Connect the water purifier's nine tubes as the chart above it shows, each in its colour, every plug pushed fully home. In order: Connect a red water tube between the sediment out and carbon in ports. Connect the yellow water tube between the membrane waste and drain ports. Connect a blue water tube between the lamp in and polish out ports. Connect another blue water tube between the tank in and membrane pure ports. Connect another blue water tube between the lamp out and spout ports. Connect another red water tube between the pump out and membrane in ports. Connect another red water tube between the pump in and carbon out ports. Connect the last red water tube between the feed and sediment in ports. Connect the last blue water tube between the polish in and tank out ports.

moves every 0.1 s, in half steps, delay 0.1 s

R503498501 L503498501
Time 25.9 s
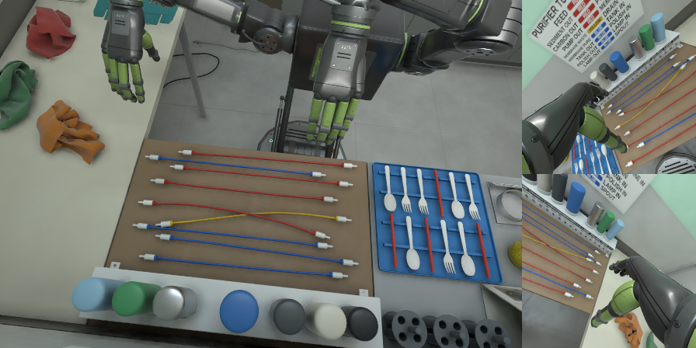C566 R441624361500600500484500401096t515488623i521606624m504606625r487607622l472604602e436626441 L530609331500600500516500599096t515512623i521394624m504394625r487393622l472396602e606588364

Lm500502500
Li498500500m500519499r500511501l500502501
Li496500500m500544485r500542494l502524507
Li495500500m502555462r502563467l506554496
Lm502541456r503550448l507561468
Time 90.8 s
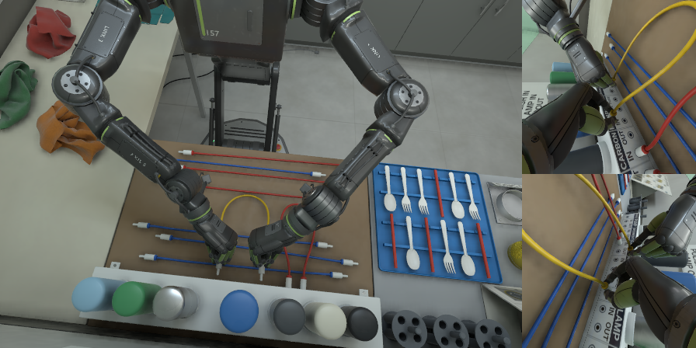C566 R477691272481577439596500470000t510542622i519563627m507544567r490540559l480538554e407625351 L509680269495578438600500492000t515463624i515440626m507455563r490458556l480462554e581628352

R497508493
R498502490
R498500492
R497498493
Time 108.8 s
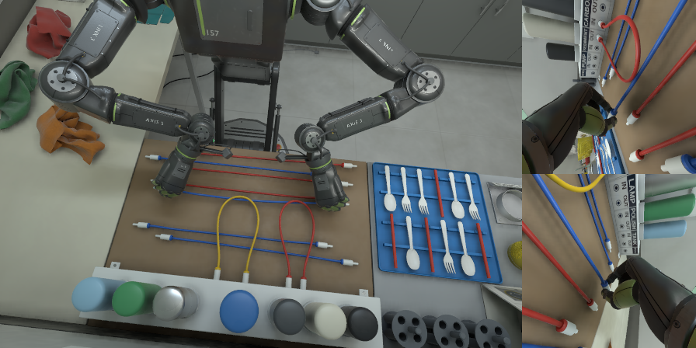C566 R436692321436577505491499400000t516540623i517563627m507545563r490543556l479538554e398626354 L561691312564576494508501600000t515464624i515441627m507456566r491460559l480462554e601636373

R501440513503462501500 L480440514503538501500
R499446489503454501500 L473446489502546499500
R497446475500452500500 L464444475502550499500
R497442466500450500500 L454440468500550500500
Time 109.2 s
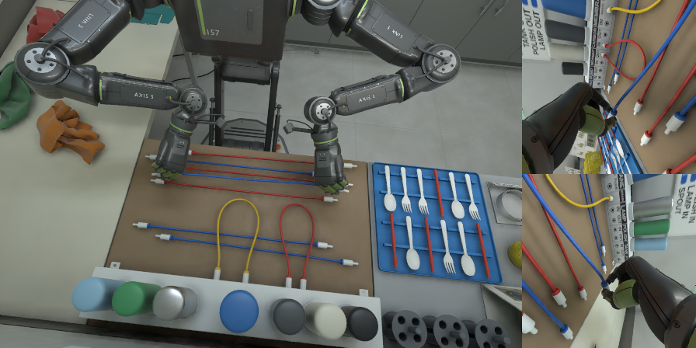C566 R438680328437577488519500402000t516540623i517563627m507545563r490543556l479538554e391616357 L558679319561577478534500594000t515464624i515441627m507456566r491460559l480462554e607629380

R497438460502450499500e442440545 L442438465501550502500
R497438455502450499500 L431440462501548502500
R498442454501452497500 L417442459499548503500
R498448454499456498500 L406448460500546500500
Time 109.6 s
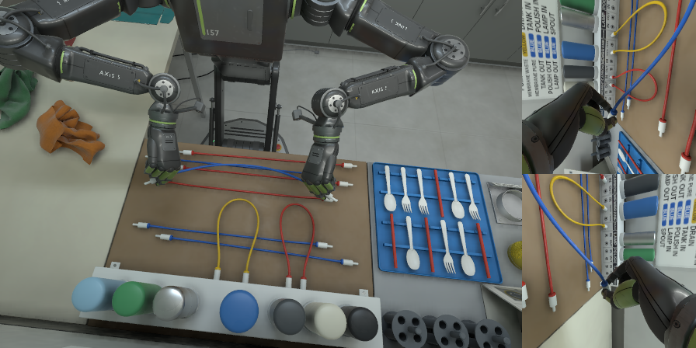C566 R438667318446577467553501416000t516540623i517563627m507545563r490543556l479538554e379604366 L545667310548577458566499575000t515464624i515441627m507456566r491460559l480462554e608623379

R499456456499458498500 L399456463500540500500e460488437
R501464460501460497500 L394464468501538502500
R503470463502464499500 L392470473501536502500
R504476465500464500500 L393476475498536501500
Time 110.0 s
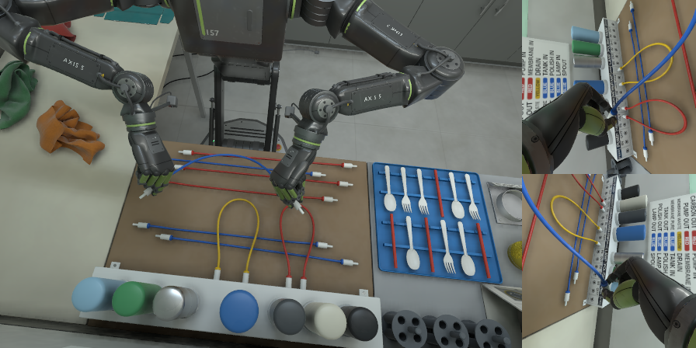C566 R439657308460578452578501437000t516540623i517563627m507545563r490543556l479538554e371599375 L523657301532577446587499550000t515464624i515441627m507456566r491460559l480462554e599621366

R505482464499464498500 L391482476498536501500
R505486464501464497500 L391484474501536502500
R503490463502462499500 L394490472501538502500e431490451
R503498463500460500500 L401498472499538503500e434490458
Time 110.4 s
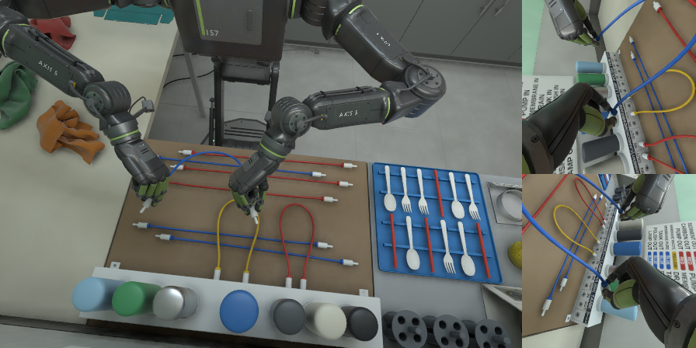C566 R440653299475578443592500460000t516540623i517563627m507545563r490543556l479538554e370596377 L498653294517578439597498525000t515464624i515441627m507456566r491460559l480462554e585621353

R503508459499464498500 L411510466499536503500e432502463
R502520453499468498500 L420522462501532502500
R504540447498476501500e512574464 L436540453499524503500
R502572444500486500500e519592460 L460572444
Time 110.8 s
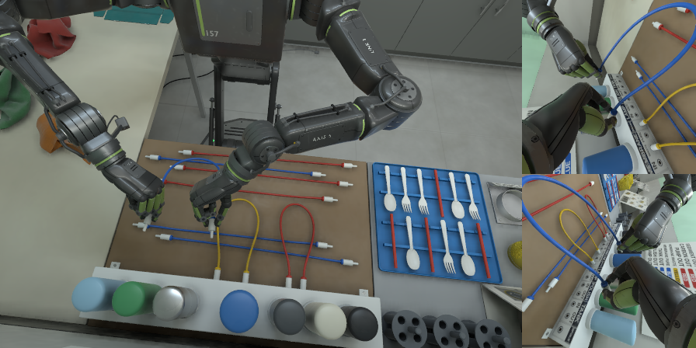C566 R441655289492578439599500486000t515540623i517563627m507545563r490543556l479538554e373596374 L477655286499578438600499498000t515464624i515441627m507456566r491460559l480462554e570620345

R500588447e527582463 L483588444
R500584458e529564469 L496586458500500500500
R503566474e526552479 L502570472e480526500
R503546488 L505552487e484532503
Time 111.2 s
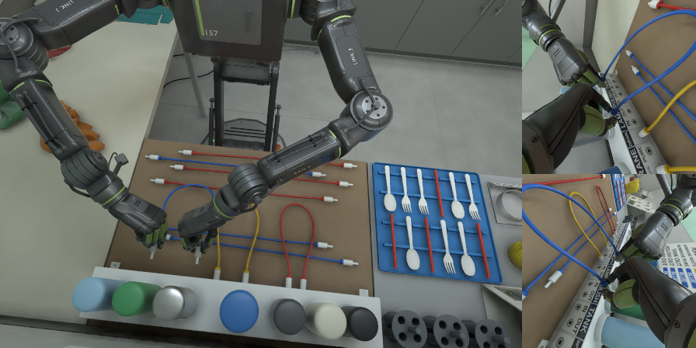C566 R441673277496579439600499492000t515540623i517563627m507545563r490543556l479538554e378613366 L471672274496578438600499493000t515464624i515441627m507456566r491460559l480462554e559628342

R502524495 L504526494
R502510499
L501502502
hold
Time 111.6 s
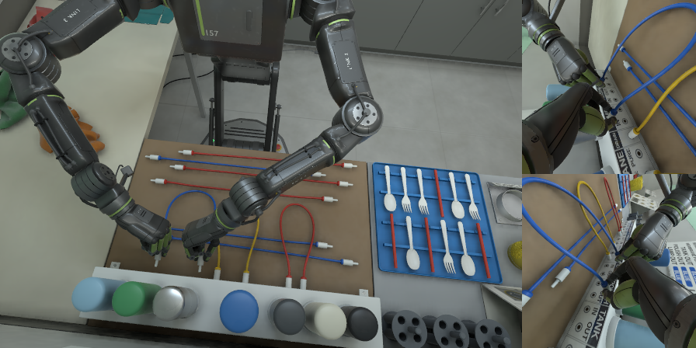C566 R441680275495579438600500492000t515540623i517563627m507545563r490543556l479538554e380619364 L471680272496578438600499493000t515464624i515441627m507456566r491460559l480462554e557632342

hold
hold
hold
R504496503 L504498503
hold
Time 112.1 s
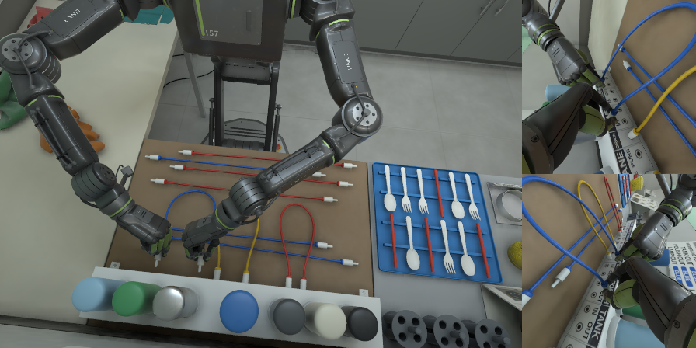C566 R441680275495578438600500492000t515540623i517563627m507545563r490543556l479538554e380619364 L471680272496578438600499493000t515464624i515441627m507456566r491460559l480462554e557632342

hold
hold
hold
hold
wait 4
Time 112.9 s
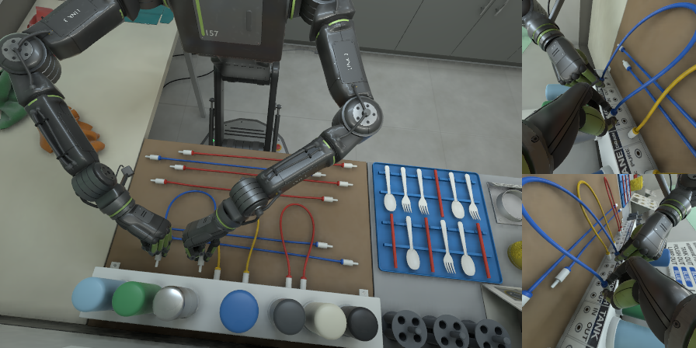C566 R441680275495578438600500492000t515540623i517563627m507545563r490543556l479538554e380619364 L471680272496578438600499493000t515464624i515441627m507456566r491460559l480462554e557632343

hold
R499522503498504501500 L503522501500502500500
R498548501498508501500 L504548500501502502500
R498554501498508501500 L504554500503502501500
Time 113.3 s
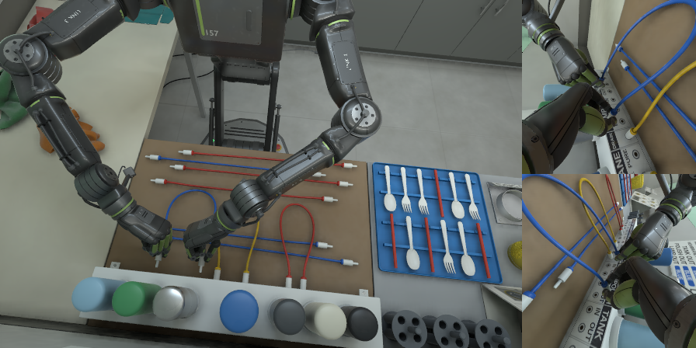C566 R441682275494578438600500491000t515541623i517563627m507545563r490543556l479538554e381619364 L471682272496578438600499492000t515464624i515441627m507456566r491460559l480462554e557634343

R498542501498508501500 L502542499
R499526498 L501526497
R499512494 L501512493
R500502491 L500502491
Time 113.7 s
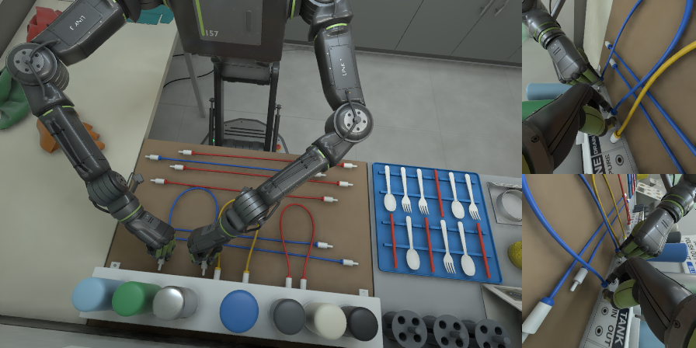C566 R440692274491578438599500486000t515541623i517563627m507545563r490543556l479538554e383623363 L472692271495579439600500491000t515464624i515441627m507456566r491460559l480462554e555639344

R501498493 L500498491
R501496493 L501498493
R501498493 L500498496
R502498495 L500496496
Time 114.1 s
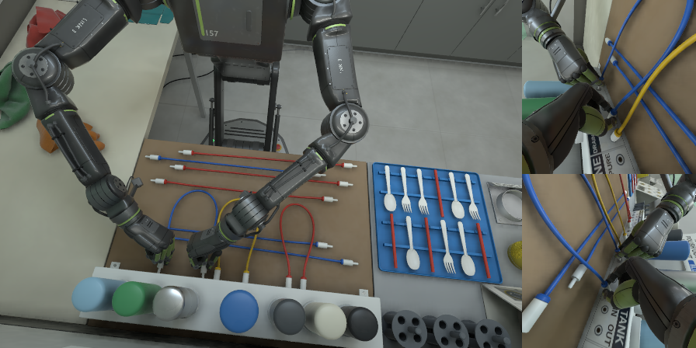C566 R440693271491578438599500486000t514541623i517563627m507545563r490543556l479538554e384626363 L472693268495579439600500491000t515463623i515441627m507456566r491460559l480462554e553640344

R501496497 L502496495
hold
hold
hold
